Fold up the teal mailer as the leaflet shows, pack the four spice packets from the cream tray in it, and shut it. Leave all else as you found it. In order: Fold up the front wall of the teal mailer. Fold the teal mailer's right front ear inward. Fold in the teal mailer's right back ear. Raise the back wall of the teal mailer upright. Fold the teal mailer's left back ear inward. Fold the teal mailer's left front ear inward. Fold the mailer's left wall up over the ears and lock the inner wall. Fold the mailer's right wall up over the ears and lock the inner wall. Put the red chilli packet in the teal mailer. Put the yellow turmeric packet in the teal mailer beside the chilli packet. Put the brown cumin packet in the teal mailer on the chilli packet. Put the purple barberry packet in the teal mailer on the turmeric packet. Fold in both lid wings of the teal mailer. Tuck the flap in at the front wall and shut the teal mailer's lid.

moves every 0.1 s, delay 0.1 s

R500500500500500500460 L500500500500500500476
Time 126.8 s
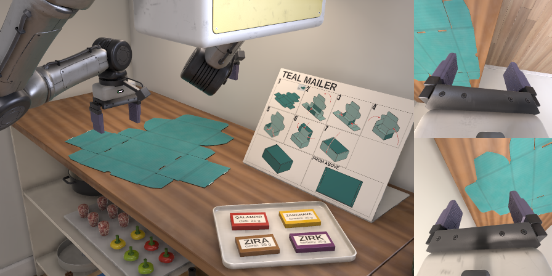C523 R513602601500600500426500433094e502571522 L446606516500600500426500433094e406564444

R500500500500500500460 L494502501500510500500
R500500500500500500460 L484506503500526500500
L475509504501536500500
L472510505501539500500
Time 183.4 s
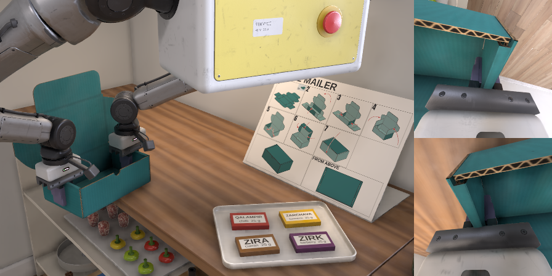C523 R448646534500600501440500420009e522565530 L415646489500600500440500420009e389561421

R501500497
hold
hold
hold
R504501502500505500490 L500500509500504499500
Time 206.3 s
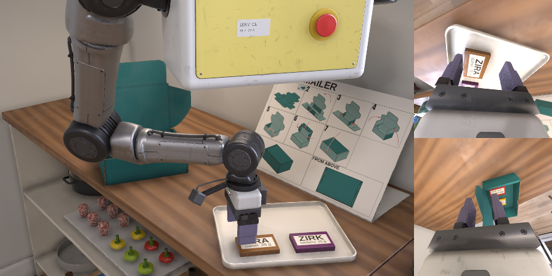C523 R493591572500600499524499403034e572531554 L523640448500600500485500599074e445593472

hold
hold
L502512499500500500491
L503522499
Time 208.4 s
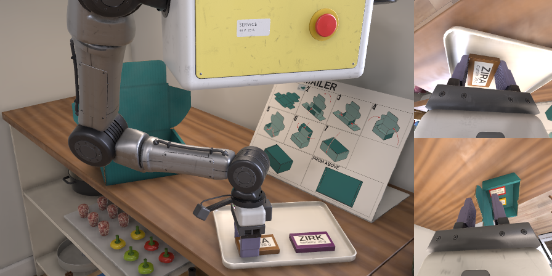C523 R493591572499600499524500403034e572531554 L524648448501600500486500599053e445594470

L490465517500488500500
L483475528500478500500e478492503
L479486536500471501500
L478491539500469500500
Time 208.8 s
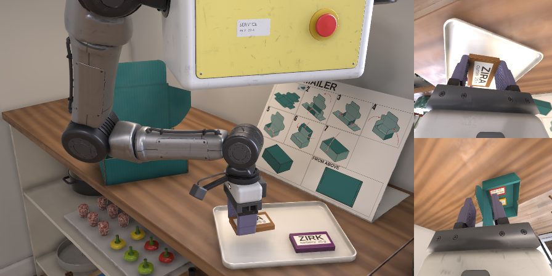C523 R493591572499600499524500403034e572531554 L519636456501600500465500593053e437591471

L478492539500469500500
L477492539500468500500
L477492540500468500500
L477492540500469500500e481492496
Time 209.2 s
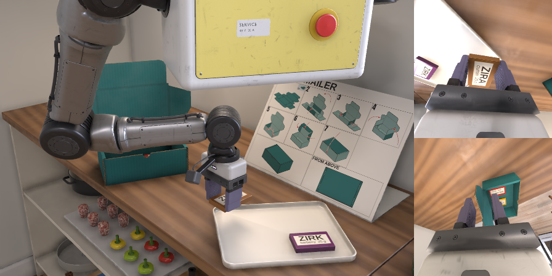C523 R493591572499600499524500403034e572531554 L509633472501600499427501568053e426589467

L477492539500469500500e483492498
L477491540500469501500
L477492539500469501500
L478492539501469500500
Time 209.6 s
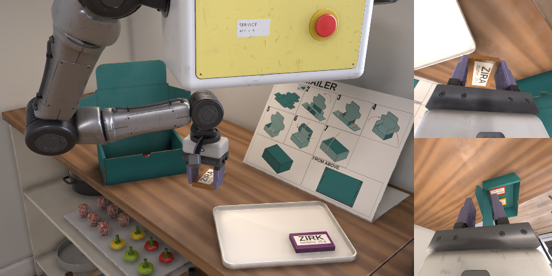C523 R493591572499600499524500403034e572531554 L500629489500600499405501530053e420586466

L477492539501469500500
L477492540500469500500
L477492542500472500500
L475494544500477500500e495492509
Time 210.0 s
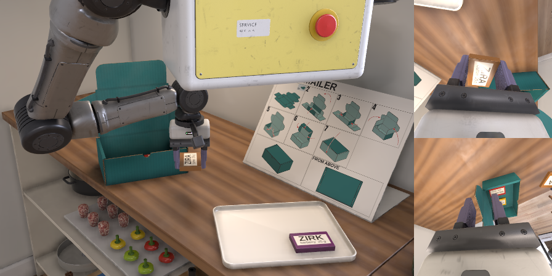C523 R493591572499600499524500403034e572531554 L490626505501600499401501485053e418585466

L472496549500484501500e493488515
L469498553
L468499556
L467500557501500500500
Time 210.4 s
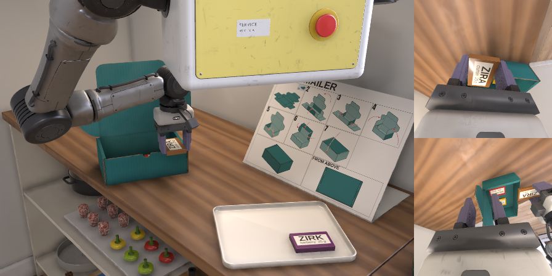C523 R493591572499600499524500403034e572531554 L478625525500600499406500467053e416579473

L471507550
L480520536
L490534519
L496544507
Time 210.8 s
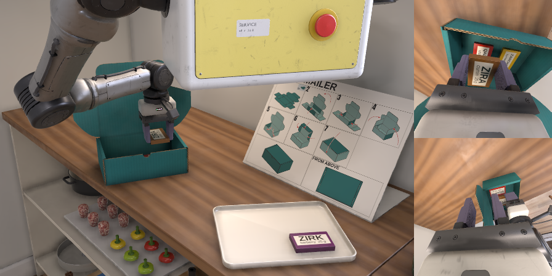C523 R493591572499600499524500403034e572531554 L467630544501600499406500467053e418577479

L500542500
L501531498e508506498
L501517499
L501507500
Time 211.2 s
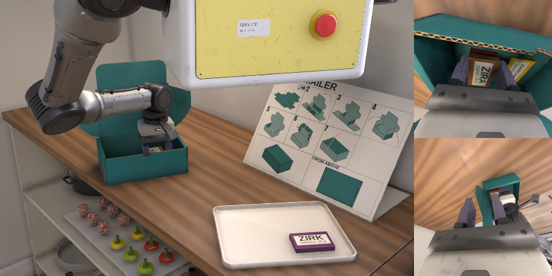C523 R493591572499600499524499403034e572531554 L467645544500600500406500467053e422580479

hold
L501501499
hold
L501501499500500500521
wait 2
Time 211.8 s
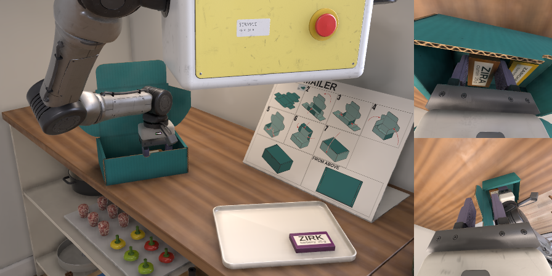C523 R493591572499600499524500403034e572531554 L467645545500600500406500467053e422580479

hold
hold
hold
L500485500
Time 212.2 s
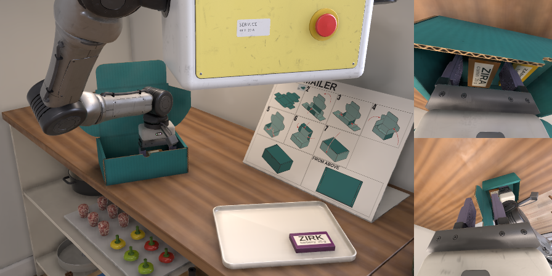C523 R493591572499600499524500403034e572531554 L467646544500600500406500467074e422580478

L500459500
L505447494
L514454484
L528473469
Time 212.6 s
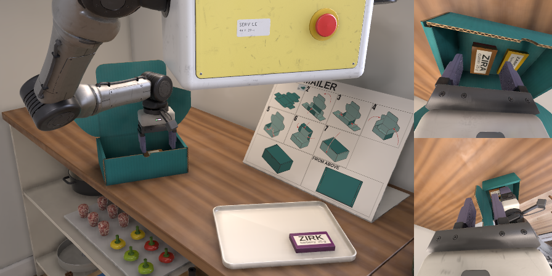C523 R493591572499600499524500403034e572531554 L468630543500600501406500467074e417577478

L539489457e505510491
L545499450499505500500
L546504450499513500500
L545507451499522499500
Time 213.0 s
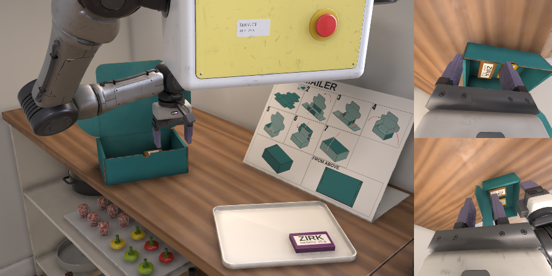C523 R493591572499600499524499403034e572531554 L484625526500600500404500471074e421582474

L544509452500528499500
L543509452500531500500
L543509453500532500500e521508505
L543510453500533500500e524507507
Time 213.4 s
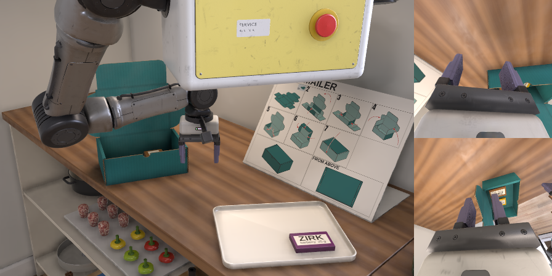C523 R493591572499600499524499403034e572531554 L502629506500600500401500511074e428586474

L543510454500533500500
L543510453499533500500
L543510453499533500500
L543509453500533500500
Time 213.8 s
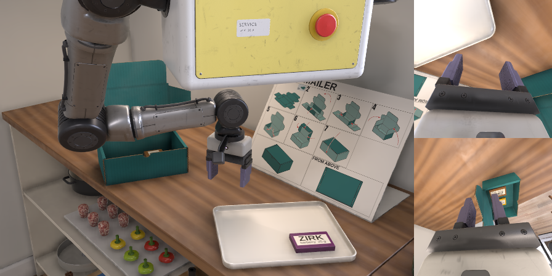C523 R493591572499600499524499403034e572531554 L520633487500600500417500555074e441590476

L543509453500532499500e541506506
L543509453500532499500
L542510454500532500500
L542509453500532500500
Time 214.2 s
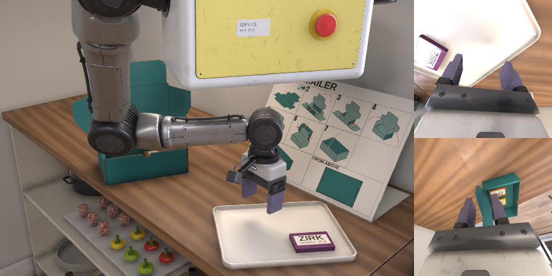C523 R493591572499600499524499403034e572531554 L538637468501600500451500587074e460593478

L543509453499533500500
L534507463499526500500
L517503482500513500500
hold
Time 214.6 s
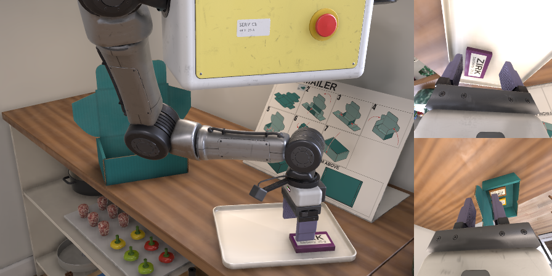C523 R493591572500600499524499403034e572531554 L554640451500600500489500599074e476593476

L498500501
hold
L500506500500500500491
L499517502
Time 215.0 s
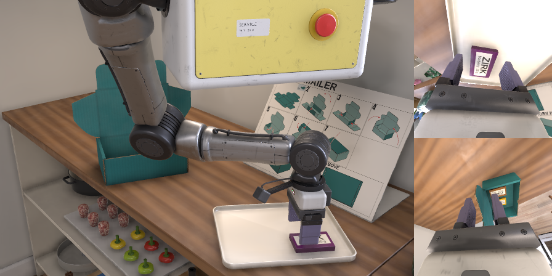C523 R493591572499600499524500403034e572531554 L554640451500600500490500599074e476593476

L498522502e498501499
L499516501
L500508500
hold
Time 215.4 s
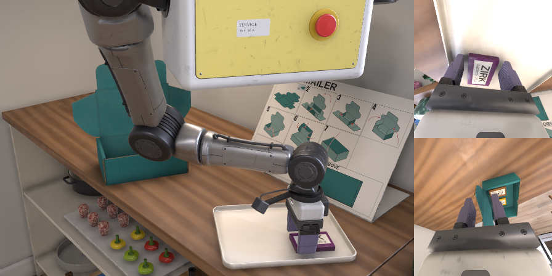C523 R493591572499600499524500403034e572531554 L553648451500600500490500599065e476594475

hold
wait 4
L500500500499500500480
hold
hold
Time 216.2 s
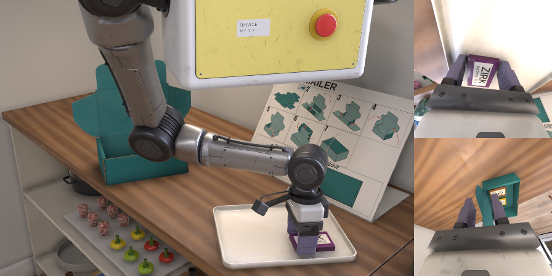C523 R493591572499600499524500403034e572531554 L553648451500600500490501599065e475594475

hold
hold
hold
L497489503501498500500
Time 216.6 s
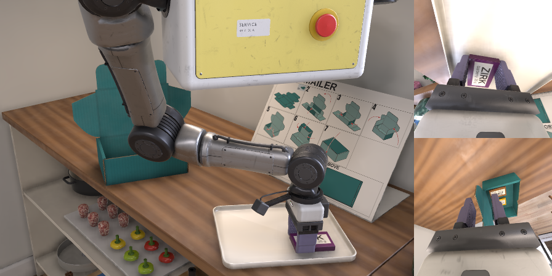C523 R493591572499600499524500403034e572531554 L553648451500600499490501599053e475594475

L491470508501494500500
L480464517500486499500
L467475527499477500500
L458487534499470501500
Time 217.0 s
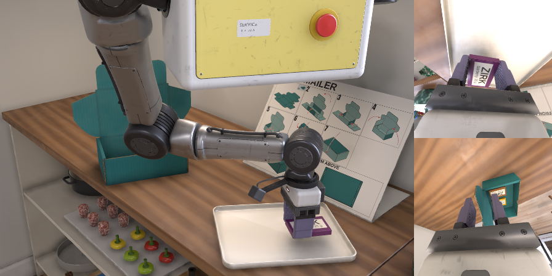C523 R493591572499600499524500403034e572531554 L548637456501600500476500597053e466593477

L455492537500467501500e449497498
L455493538501467500500e449495496
L455492538501467500500e451494493
L454492537500467500500e454494490
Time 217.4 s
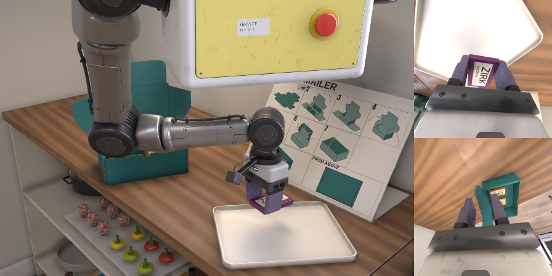C523 R493591572499600499524500403034e572531554 L529633471501600500435501576053e445591475

L455492537500468500500
L455492537500468500500
L455492537500468501500
L455492537500467501500
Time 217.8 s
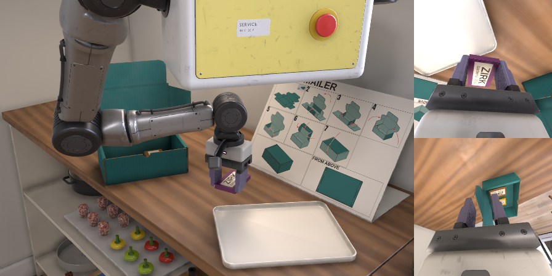C523 R493591572499600499524500403034e572531554 L510630486501600500408501539053e428588470

L455492537500467500500
L455492537500468500500e472488491
L455492538500468500500e474487494
L454493539500472500500
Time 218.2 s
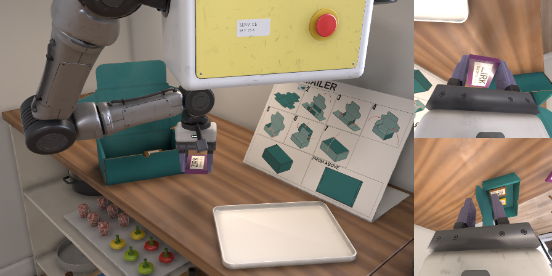C523 R493591572499600499524500403034e572531554 L492626501501600500400501493053e416584466

L452495540500480500500
L450497541500488501500
L449499543
L448500544
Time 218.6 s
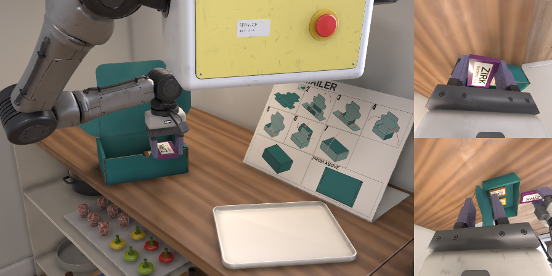C523 R493591572499600499524500403034e572531554 L471625518501600499406500467053e408577466

L447500544
L453506538
L464517530501500500500
L479532518e504501504
